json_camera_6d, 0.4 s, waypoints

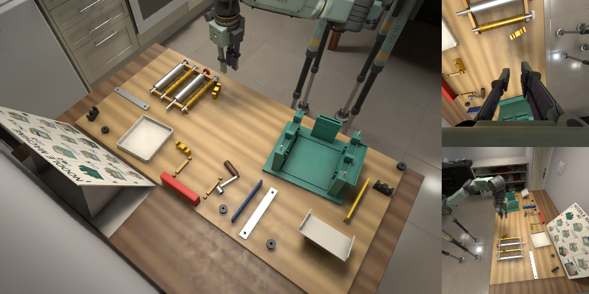R 21 -248 875, 3 55 83, 75 -56 34, 22. Base. Camera 795, -3 -55 -83
{"arm": {"position": [0.021, -0.248, 0.875], "rotation": [-0.655, -0.618, 0.434, 0.755, -0.561, 0.340], "gripper": 0.022}, "base": [0.000, 0.000, 0.000]}

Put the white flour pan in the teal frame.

{"arm": {"position": [0.021, -0.248, 0.875], "rotation": [-0.655, -0.618, 0.435, 0.755, -0.561, 0.339], "gripper": 0.022}, "base": [0.013, -0.035, 0.025]}
